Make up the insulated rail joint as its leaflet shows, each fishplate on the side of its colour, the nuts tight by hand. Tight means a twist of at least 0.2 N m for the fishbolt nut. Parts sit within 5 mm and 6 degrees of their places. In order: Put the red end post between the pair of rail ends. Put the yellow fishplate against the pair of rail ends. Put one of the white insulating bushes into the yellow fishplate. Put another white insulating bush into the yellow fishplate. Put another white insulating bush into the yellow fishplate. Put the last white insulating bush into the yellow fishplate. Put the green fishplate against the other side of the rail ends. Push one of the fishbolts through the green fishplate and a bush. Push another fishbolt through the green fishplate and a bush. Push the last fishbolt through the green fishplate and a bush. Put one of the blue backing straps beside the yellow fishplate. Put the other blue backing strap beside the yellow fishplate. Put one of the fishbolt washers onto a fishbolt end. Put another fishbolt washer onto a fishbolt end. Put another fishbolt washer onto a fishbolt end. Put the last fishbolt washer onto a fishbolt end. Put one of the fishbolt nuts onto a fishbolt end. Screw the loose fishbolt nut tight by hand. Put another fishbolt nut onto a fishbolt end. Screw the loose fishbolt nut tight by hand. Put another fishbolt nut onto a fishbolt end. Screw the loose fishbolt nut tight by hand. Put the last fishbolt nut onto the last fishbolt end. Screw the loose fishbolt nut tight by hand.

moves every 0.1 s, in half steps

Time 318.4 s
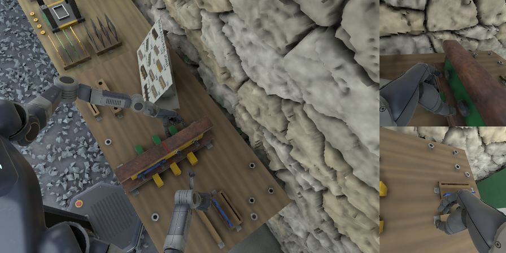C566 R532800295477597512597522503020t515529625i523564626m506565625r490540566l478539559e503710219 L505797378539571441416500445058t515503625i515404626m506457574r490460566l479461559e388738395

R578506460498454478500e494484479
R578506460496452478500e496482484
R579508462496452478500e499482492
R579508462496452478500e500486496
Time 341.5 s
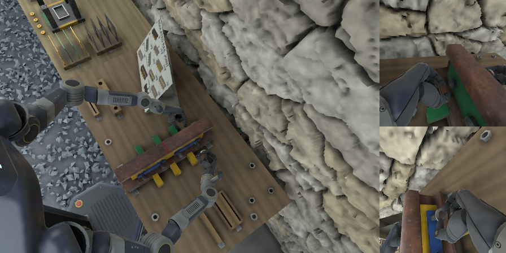C566 R537796351448511585574554539016t517524607i517567607m506545563r490543556l478542551e489748248 L512797382539571441417500444009t515470624i515436625m506457575r490460566l479461560e394740393

R485522534520494502500
R484516518516496502500
R487506507508498501500t500516493
hold
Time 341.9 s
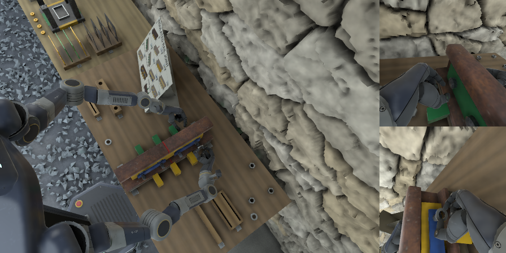C566 R534800356445500583572550548016t517525607i517567607m506545563r490543556l478542551e487747264 L512797382539571441417500444009t515470624i515436625m506457575r490460566l479461560e394740393

R496496496
hold
hold
R492496499504500504500 L503500492
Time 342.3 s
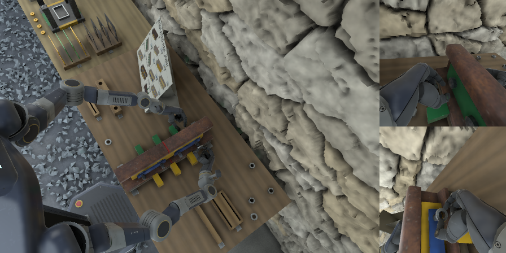C566 R534799356445500583572550548016t516525607i517568608m506545563r490543556l478542551e487747263 L512797382539571441417500444009t515470624i515436625m506457575r490460566l479461560e394740393

R492496501506500503500 L509502485
R492498503 L510502483
R492498503 L508500483
R492498503
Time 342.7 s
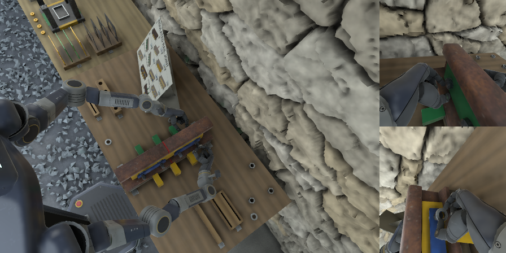C566 R533800357445497583571550549016t516525607i517568608m506545563r490543556l478542551e487747267 L514797379539571441417500444009t515470624i515436625m506457575r490460566l479461560e396740392

R490496505
R489496507
R489496507
R489498509
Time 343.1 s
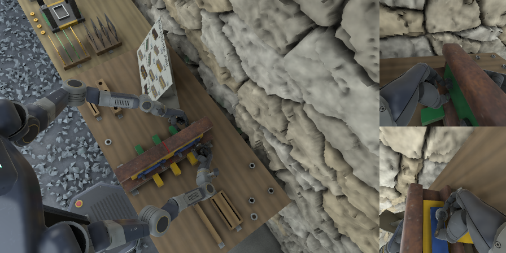C566 R532800359445497583571550549016t516525607i517568608m506545563r490543556l478542551e486747267 L514797379539571441417500444009t515470624i515436625m506457575r490460566l479461560e396740392

R487498511 Li500499501
R487496509
R490498505
hold
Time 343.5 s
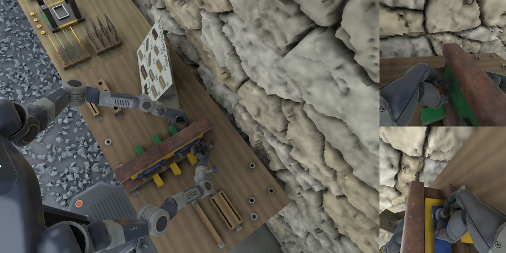C566 R530800362445497583571550549016t516525607i517568608m506545563r490543556l478542551e485748268 L514797379539571441417500444009t515470624i515436626m506457574r490460566l479461560e396740392

hold
hold
Rt501508497i501492497
Rt499500500i500499500 Li500499500
Rt500498500i500502500
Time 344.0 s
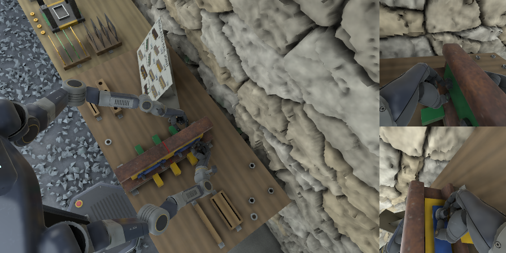C566 R530800362445497583571550549016t517524607i517567608m506545563r490543556l478542551e485748268 L514797379539571441417500444009t515470624i515436626m506457574r490460566l479461560e396740392

Rt499497500i500503500
Rt500495501i500505500
Rt499493500i499508500m500499504r500499502l500499501
Rt499495500m500498507r500498506l501498505 Li500498500
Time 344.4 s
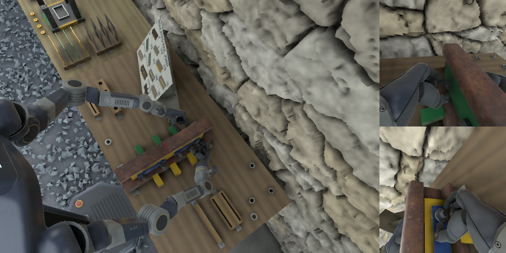C566 R530800362445497583571550549024t516519608i517573608m506544564r490543556l478542551e485748268 L514797379539571441417500444009t515470624i515436625m506457574r490460566l479461560e396740392

Rt500498499m500498507r500499504l500498504
Rm500500506r500497504l501498504
Rm500501504r500498504l501499504
R501496492m500501503l501500504
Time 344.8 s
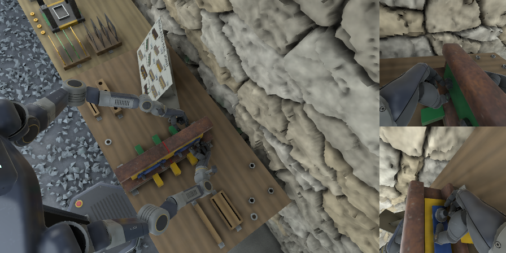C566 R530800362445497583571550549028t516517607i516577608m506543572r490540562l479539556e485748268 L514797379539571441417500444009t515470624i515436625m506457574r490460566l479461560e396740392

R506496483
R510494477m500500501r500500502
R510494475l500500501
R506496479r500501501 Li500498501
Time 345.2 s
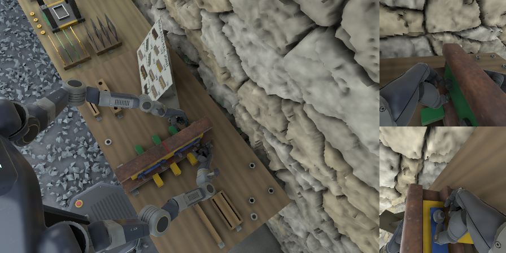C566 R532800358445497583571550549028t516517607i516577608m506544574r490539565l479539559e486747267 L514797379539571441417500444009t515470624i515436625m506457574r490460566l479461560e396740392

hold
hold
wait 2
R498496496
hold
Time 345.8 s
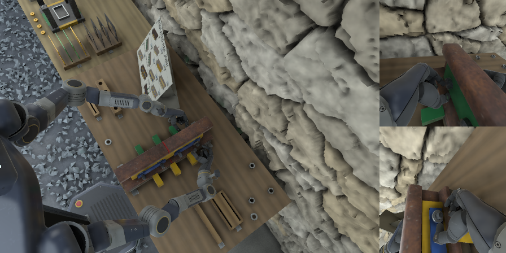C566 R533800357445497583571550549028t516517607i516577608m506544574r490540566l479539560e486747267 L514797379539571441417500444009t515470624i515436626m506457574r490460566l479461560e396740392

R498494496
hold
hold
hold
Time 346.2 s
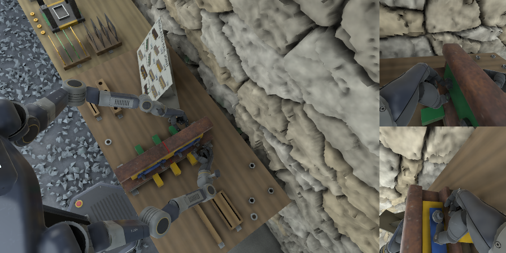C566 R533799357445497583571550549028t516517607i516577608m506544574r490540566l479539560e486747266 L514797379539571441417500444009t515470624i515436626m506457574r490460566l479461560e396740392

R508490479 L472494497e477494512
R520480462 L445490497
R527462447e504512441 L434492484i500501500
R526444441498500500500 L434496462
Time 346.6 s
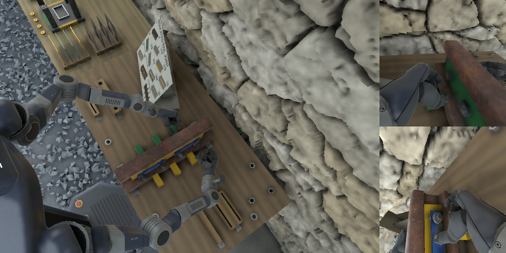C566 R538794349445497583571550549028t516517607i516577608m506544574r490540566l479539560e487749257 L503796377539571441417500444010t515470624i515435626m506457574r490460566l479461560e387737396

R514454440490502497500 L442500458
R490478445481504494500 L452500463500500500500e460508498
R475490450477506492500 L458500466
R467492449473506491500 L465500469
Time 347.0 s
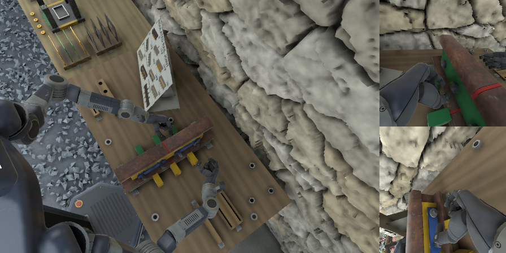C566 R536790337448512585575553538028t516517607i516577608m506544574r490540566l479539560e484753237 L493797369540571442417500444010t515470624i515435626m506457574r490460566l479461560e377738396

R454502438465508487500e476494402 L478500482
R441512430456510484500
R435516428454512482500
R433518428452512483500
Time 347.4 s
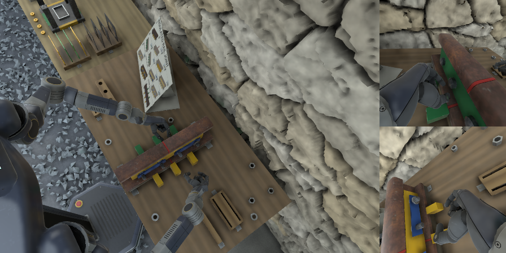C566 R524794322459545580584552514028t516517607i516577608m506544574r490540566l479539560e478750215 L491797368539571441417500444010t515470624i515435626m506457574r490460566l479461560e374741395

R433520428452510483500
R435520428450510483500
R435520428450512483500
R437522430450512483500e474506484
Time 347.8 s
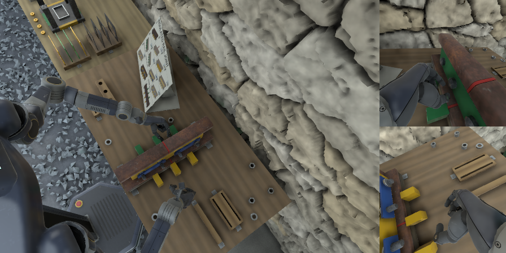C566 R511799308472572564590543491028t516517607i516577608m506544574r490540566l479539560e471748204 L491797368539571441417500444010t515470624i515435626m506457574r490460566l479461560e374740395

R437522430450512483500e485506493
R437524430450512483500e494506503
R437524430450512483500e501510512
R435524430448512483500e506512521
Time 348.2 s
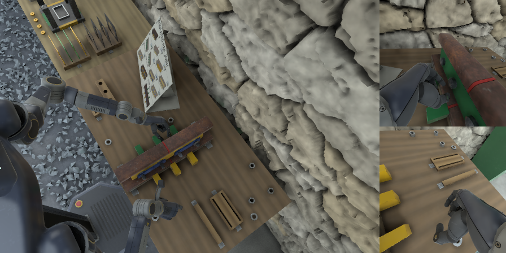C566 R496805290489594532592521468028t516517607i516577608m506544574r490540566l479539560e468749204 L491797368539571441417500444010t515470624i515435626m506457574r490460566l479461560e374740395

R435526430448512483500e507516529
R439526432450512485500e506520536
R450522445459510488500
R466514461471506491500
